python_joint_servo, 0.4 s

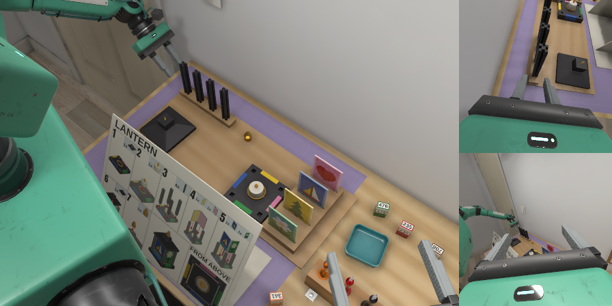R joints -4 44 43 133 -59 71 -30, 393 -328 473, 47 88 -7, 88 -47 1, 110. L joints 44 80 -74 89 -41 54 -100, 491 461 90, 18 -71 -68, -97 -24 0, 35. Torso joints 695. Camera 145 -396 1035, 28 47 -84, 82 -57 -5
right.servo_j([-0.062, 0.763, 0.751, 2.324, -1.021, 1.247, -0.522])
right.gripper.move(0.110)
left.servo_j([0.764, 1.404, -1.290, 1.552, -0.712, 0.941, -1.737])
left.gripper.move(0.035)
torso.move(0.695)

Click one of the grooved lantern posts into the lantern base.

left.servo_j([0.762, 1.374, -1.293, 1.570, -0.742, 0.909, -1.707])
